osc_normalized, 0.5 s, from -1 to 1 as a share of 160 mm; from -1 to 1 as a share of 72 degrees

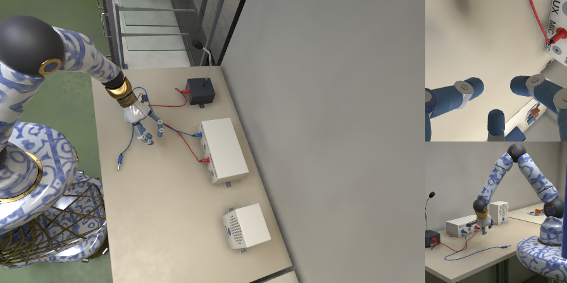R 487 -14 101, 31 -63 -71, 30 -64 70, 32, tips 0 -22 147, 21 12 147, -22 13 147. Base. Camera 323 -380 903, 40 29 -87, 86 -44 25

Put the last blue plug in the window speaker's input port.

[-0.445, 0.044, -0.159, 0.001, 0.008, -0.448, 0.55, 0.000, 0.000, 0.000, 0.000, 0.000, 0.000, 0.000, 0.000, 0.000, 0.000, 0.000, 0.000]
